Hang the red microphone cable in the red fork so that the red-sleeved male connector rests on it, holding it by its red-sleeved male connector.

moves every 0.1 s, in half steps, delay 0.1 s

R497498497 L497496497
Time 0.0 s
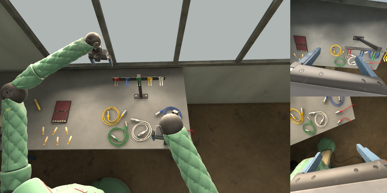C562 R518715299500600500599500486110e560691184 L422734430500600500599500486110e319699357

R498508504500494500500 L497496497
R500524513500486500500
R505546525497478500500
R509566536497470500500
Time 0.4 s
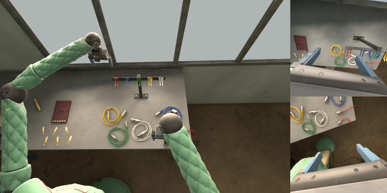C562 R519718301500600500600500492110e562692186 L422734430500600500599500486110e319699357

R510578544497464500500 L497498500
R508582545494460499500
R507580543496460498500
R507580543497462500496
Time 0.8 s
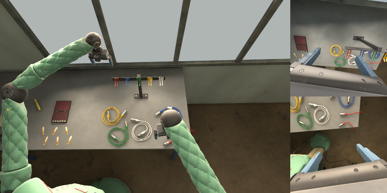C562 R521735311500600496598500518110e567698195 L422734431500600500599500486110e319699357

R510580544497462500500
R511580545496460498484
R511582545497460497500
R510582544497462497485
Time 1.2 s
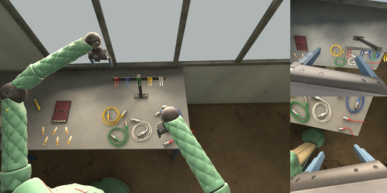C562 R524752320503600493589501545094e571702206 L422734430500600500599500486110e319698357

R510584541497462497500
R510582541497460497485
R508582542499460498500
R509584539500460497488
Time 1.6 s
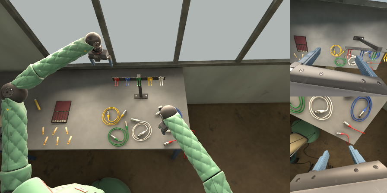C562 R526770330506599492574501568064e572703216 L422734431500600500599500486110e319698357

R509586536499462496500
R509586536499460496494
R509584536499460496500
R508588535500460497500
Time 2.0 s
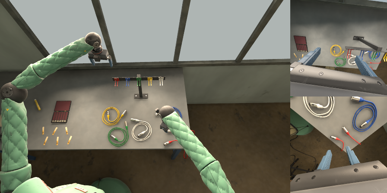C562 R529788338511599493552501586046e572704227 L422734431500600500599500486110e319698357

R507588531500462497500
R506590529499460496500
R507588528501460494500
R505584525502464496500
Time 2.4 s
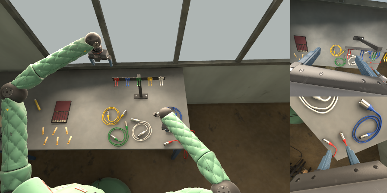C562 R530807345515599495526501597046e572706238 L422734431500600500599500486110e319698357

R504576517500472497500
R503560513502482499500
R501534507
hold
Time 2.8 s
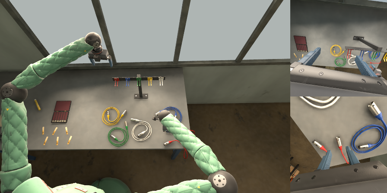C562 R532822349517599498509500600046e571708247 L422734431500600500599500486110e319698357

hold
hold
L497498497
hold
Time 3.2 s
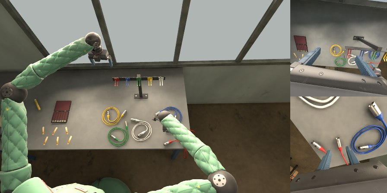C562 R532823349517599499509500600046e571709248 L422734430500600500599500486110e319698357

hold
R497494497
hold
hold
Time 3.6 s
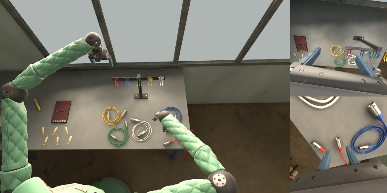C562 R532823349517599499509500600046e571709248 L422734430500600500599500486110e319698357

hold
L496496498
R499498498
R500516497
R503536497499500498500
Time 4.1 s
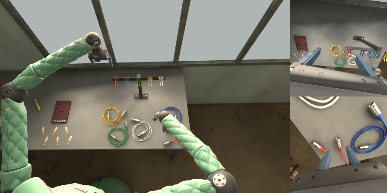C562 R532823349517599499509500600046e571709248 L422734430500600500599500486110e319698357

R506554498
R509560498
R509554498
R507542497
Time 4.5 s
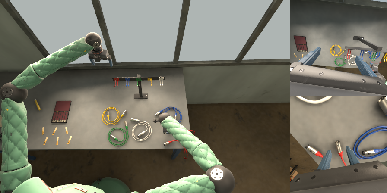C562 R533835349518598498509501600046e571711253 L422734431500600500599500486110e319698357

R505532496
R503522495e499520524
R500512497
hold
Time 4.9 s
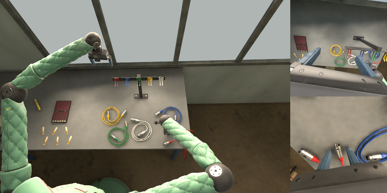C562 R535841348518598498509501600046e571714255 L422734430500600500599500486110e319698357

hold
R499496498500500500460
R499496498500500500460
R497496497500500500460
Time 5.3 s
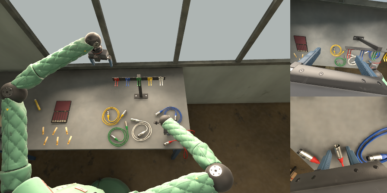C562 R535842349517598498509501600036e571715255 L422734430500600500599500486110e319698357

R497496497500500500475
hold
hold
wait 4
R518482493
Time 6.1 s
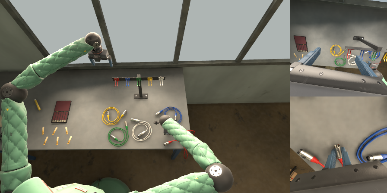C562 R534842348517598498509501600018e571715255 L422734430500600500599500486110e319698357

R540466488501502502500
R563450482501502504500
R579438474501502504500
R583434466501504504500
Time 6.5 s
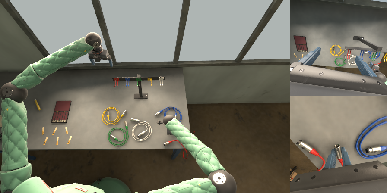C562 R542837347516599498510500600018e574717246 L422734431500600500599500486110e319698357

R580434458499506506500 L497498497
R561448458498506504500
R545460461500506503500e513548443
R534470462e514572450 L496498501
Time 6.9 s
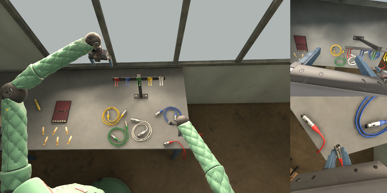C562 R557825340511599499513500599018e580728224 L422734430500600500599500486110e319698357

R531470459498504501500e516616443
R527474457498504501500e512646449
R521480460500504503500
R517484461500504503500
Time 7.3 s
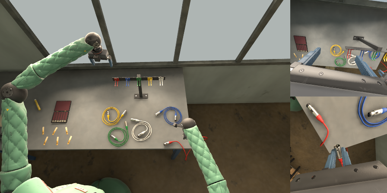C562 R564819333509600498515500599018e583756209 L422734430500600500599500486110e319699357

R512482461500504500500e492560481
R511480463500504500500e494534479
R512480461500506500500e494526479
R516478443500508503500e485558469
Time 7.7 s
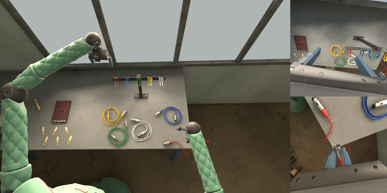C562 R567817326507600499518500598018e580779202 L422734430500600500599500486110e319699357

R518474421499510506500
R514472403501512507500
R506470402501514507500
R490468405501516507500e471546446
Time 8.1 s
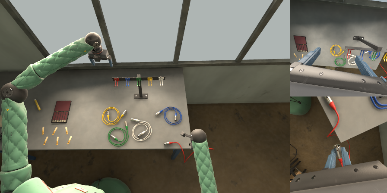C562 R571812312503600499525500597018e574798193 L422734430500600500599500486110e319699357

R465458413502518512500e482502437
R438450421503520513500e490476434
R415448446505522516500e500454449
R398450472505520516500e511436463 L497498497
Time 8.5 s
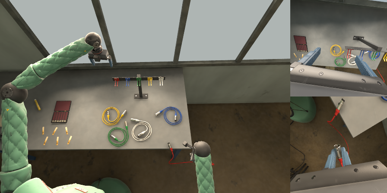C562 R565805294496600502537500593018e569804179 L422734430500600500599500486110e319699357

R388452496505518516500e520422484
R385456511507516515500e521440506
R384456519508516516500e520460525
R387456523508516516500e521470535
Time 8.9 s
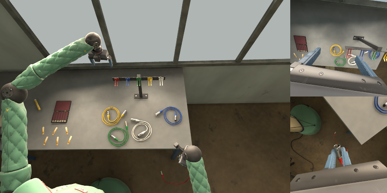C562 R544796292487599507549500587018e571793174 L422734430500600500599500486110e319699357

R386454528510518518500e524464542
R388452537512518518500e525458549
R393450546515520519500e524448555
R398446555515520519500
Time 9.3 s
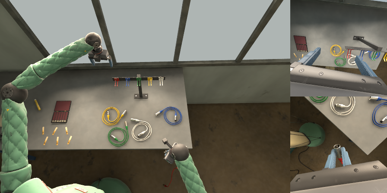C562 R522788298477596516559500581018e575787182 L422734430500600500599500486110e319699357

R404448563516522520500
R410444573519522520500
R418446583522524521500
R424446587522524521500
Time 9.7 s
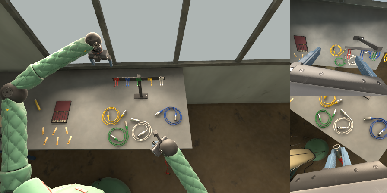C562 R503778311469590531570500571018e580774193 L422734430500600500599500486110e319699357

R428446592524524519500
R431442592525524518500
R432444591527524517500
R434444593527524517500
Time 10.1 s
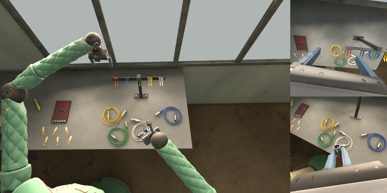C562 R489768329465580549581500558018e583757206 L422734430500600500599500486110e319698357

R434446593525524515500
R434446593527524514500e487396588
R434446593529524513500e480402596
R435446591530524512500e474408601
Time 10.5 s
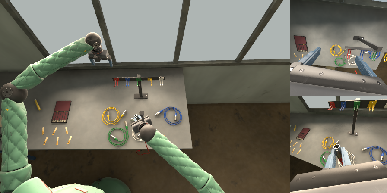C562 R476758348467566568590500544018e581736222 L422734430500600500599500486110e319698357

R435444591529524510500e466408610
R435448589529524510500e458418617
R431452590530524509500e450430628
R428458592531524506500e443442639
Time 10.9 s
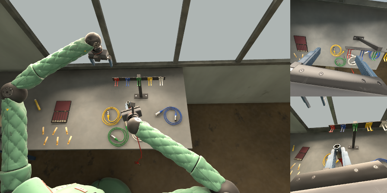C562 R464748367476549584596500528018e575718242 L422734430500600500599500486110e319698357

R428472592532524505500e435458648
R427486588532524505500e428468652
R425508579529522504500e414462648
R432524566525518503500e414478635
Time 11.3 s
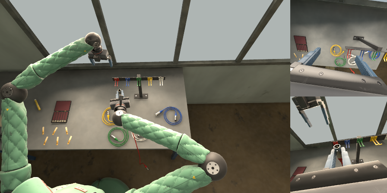C562 R451743386490530595599500511018e562707270 L422734431500600500599500486110e319698357

R447530546520514499500
R465528526513510500500
R483514511
hold
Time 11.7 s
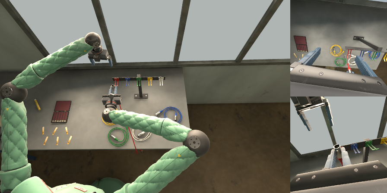C562 R440749397500517598600500500018e549703291 L422734431500600500599500486110e319698357

R497496497503500500500 L499496496
hold
hold
R496496501
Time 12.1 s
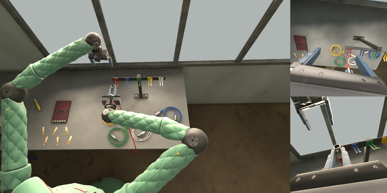C562 R439750397501516599600500499018e548704292 L422734430500600500599500486110e319698357

hold
L497496497
R497496497
hold
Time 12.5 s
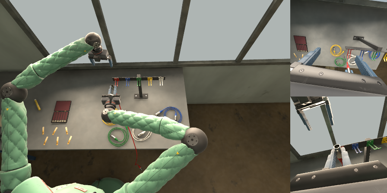C562 R439750398501516599600500499018e548704293 L422734430500600500599500486110e319698357

hold
hold
hold
hold
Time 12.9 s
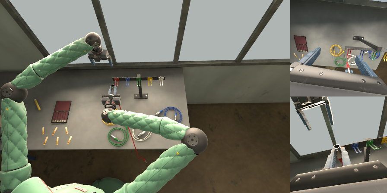C562 R439750398501516599600500499018e548704293 L422734430500600500599500486110e319698357

hold
hold
hold
hold
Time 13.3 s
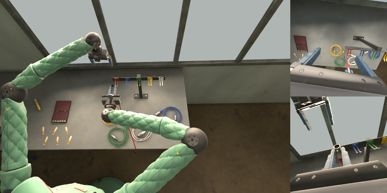C562 R439750398501516599600500499018e548704293 L422734430500600500599500486110e319698357

hold
hold
hold
hold
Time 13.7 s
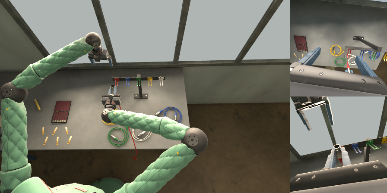C562 R439750398501516599600500499018e548704293 L422734430500600500599500486110e319698357

hold
hold
hold
hold
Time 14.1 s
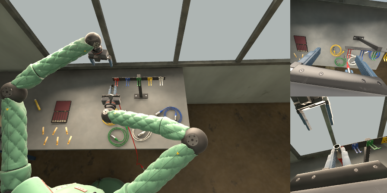C562 R439750398501516599600500499018e548704293 L422734430500600500599500486110e319698357

hold
hold
hold
hold
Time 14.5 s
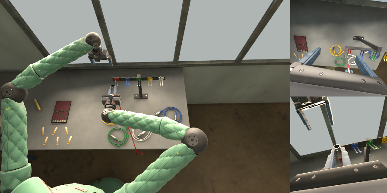C562 R439750398501516599600500499018e548704293 L422734430500600500599500486110e319698357

hold
hold
hold
hold
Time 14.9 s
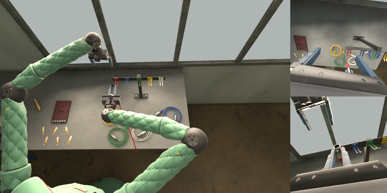C562 R439750398501516599600500499018e548704293 L422734430500600500599500486110e319698357

hold
hold
hold
hold
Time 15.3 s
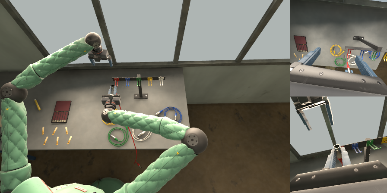C562 R439750398501516599600500499018e548704293 L422734430500600500599500486110e319698357

hold
hold
hold
hold
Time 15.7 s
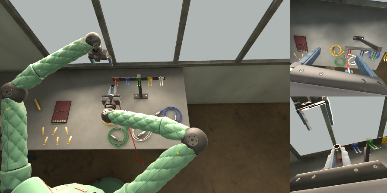C562 R439750398501516599600500499018e548704293 L422734430500600500599500486110e319698357

hold
hold
hold
hold
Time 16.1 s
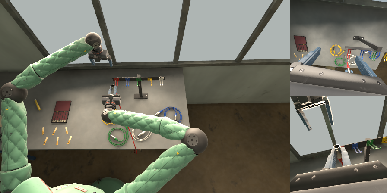C562 R439750398501516599600500499018e548704293 L422734430500600500599500486110e319698357

hold
hold
hold
hold
